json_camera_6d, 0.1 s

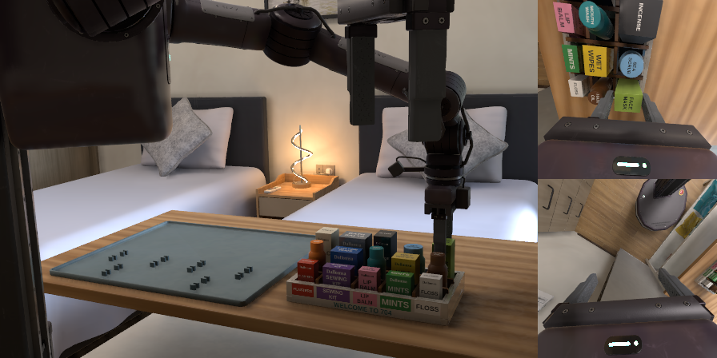R 93 -48 470, 4 98 19, -20 -18 96, 110. L 323 125 1127, 4 98 19, 44 -19 88, 50. Base. Camera 448, -4 -98 -19
{"right": {"position": [0.093, -0.048, 0.470], "rotation": [-0.979, 0.073, -0.192, -0.202, -0.179, 0.963], "gripper": 0.110}, "left": {"position": [0.323, 0.125, 1.127], "rotation": [-0.896, -0.049, 0.442, 0.442, -0.190, 0.877], "gripper": 0.050}, "base": [0.000, 0.000, 0.000]}

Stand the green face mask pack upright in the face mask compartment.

{"right": {"position": [0.093, -0.048, 0.470], "rotation": [-0.979, 0.074, -0.192, -0.202, -0.178, 0.963], "gripper": 0.110}, "left": {"position": [0.322, 0.125, 1.128], "rotation": [-0.896, -0.048, 0.441, 0.442, -0.189, 0.877], "gripper": 0.050}, "base": [0.000, 0.000, 0.000]}
